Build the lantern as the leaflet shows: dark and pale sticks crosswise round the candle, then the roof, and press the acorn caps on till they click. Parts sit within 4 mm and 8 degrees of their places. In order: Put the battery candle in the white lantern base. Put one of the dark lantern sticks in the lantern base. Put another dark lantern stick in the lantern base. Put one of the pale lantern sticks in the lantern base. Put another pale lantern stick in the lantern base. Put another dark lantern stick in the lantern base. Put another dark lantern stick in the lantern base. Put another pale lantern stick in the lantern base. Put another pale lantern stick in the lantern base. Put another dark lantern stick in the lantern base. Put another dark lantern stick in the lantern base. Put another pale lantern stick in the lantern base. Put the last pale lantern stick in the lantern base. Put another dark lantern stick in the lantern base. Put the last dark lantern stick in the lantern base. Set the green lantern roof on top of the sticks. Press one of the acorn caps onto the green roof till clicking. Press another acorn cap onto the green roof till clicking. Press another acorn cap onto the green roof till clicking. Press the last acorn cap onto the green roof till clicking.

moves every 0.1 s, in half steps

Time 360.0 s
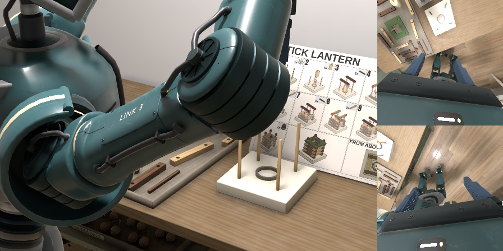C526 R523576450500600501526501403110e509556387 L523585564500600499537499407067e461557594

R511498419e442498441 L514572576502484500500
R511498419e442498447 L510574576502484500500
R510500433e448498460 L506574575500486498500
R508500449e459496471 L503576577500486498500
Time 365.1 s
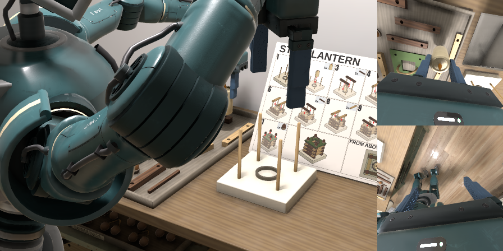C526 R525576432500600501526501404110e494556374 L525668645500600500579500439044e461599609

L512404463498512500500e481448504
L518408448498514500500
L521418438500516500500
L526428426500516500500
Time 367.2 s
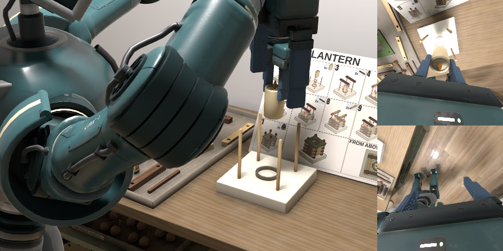C526 R525576432500600501526501404110e494556374 L548641575500600500547500412044e476580597

L492558497500502500500
L492582497
L494592497e508532503
L496600498e508536501
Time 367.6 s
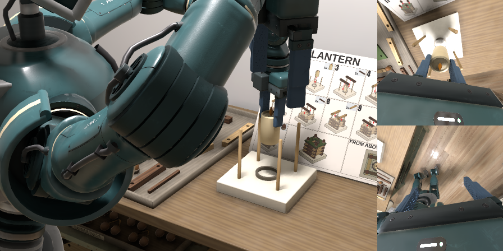C526 R525576432500600501526501404110e494556374 L546659575500600500547500412044e477586598

L498596498e512538497
L500580500
L500562500
L500534500
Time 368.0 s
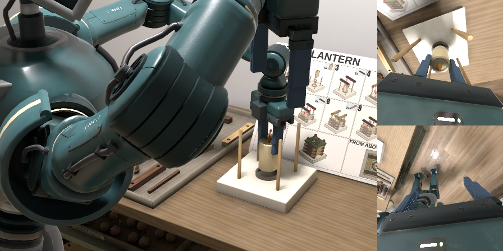C526 R525576432500600501526501404110e494556374 L546675575500600500547500412044e479594597

L500510500
hold
hold
hold
L500506500
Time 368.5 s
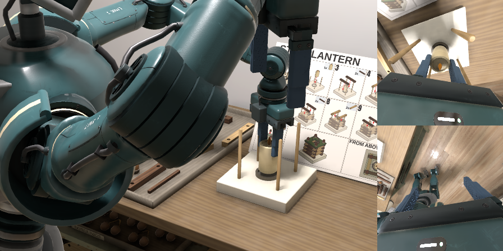C526 R525576432500600501526501404110e494556374 L546675575500600500547500412044e479595597

L498514500
L498518500
L500516500
L500510500
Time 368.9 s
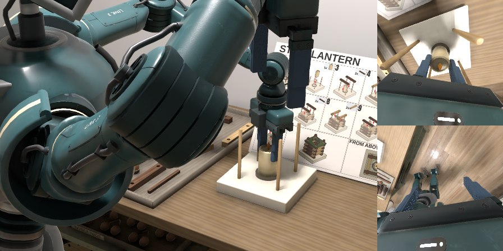C526 R525576432500600501526501404110e494556374 L546679575500600500547500412044e480596597

hold
hold
L500500500500500500516
hold
hold
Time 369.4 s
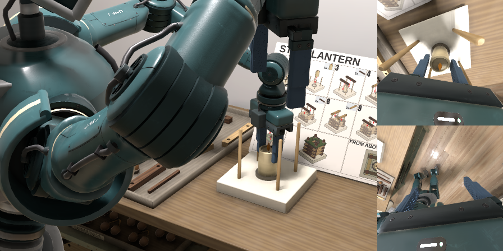C526 R525576432500600501526501404110e494556374 L546679575500600500547500412051e480597597

hold
L500486500
L500458500
L500432500
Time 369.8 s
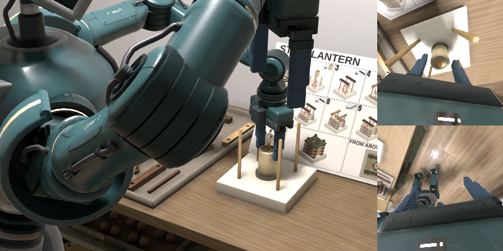C526 R525576432500600501526501404110e494556374 L546677575500600500547500412060e479595598

L500418500e487458505
L495418511500504500470e481458508
L485424530500510500500e466466518
L469446557500520502500e455480527
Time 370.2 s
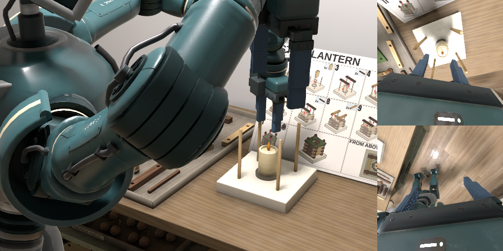C526 R525576432500600501526501404110e494556374 L544658578501600500543500410049e474587600

L457472582500528502500
L449496595500532502500
L445510598500534500500
L445518598500534500500
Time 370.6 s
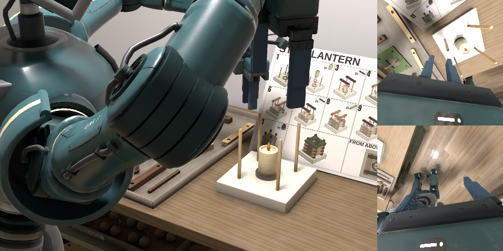C526 R525576432500600501526501404110e494556374 L534655597500600500522500402030e461588608

L447524595500532500500e445514524
L449528595500532502500
L449530595500534500500
L449536593500534500500
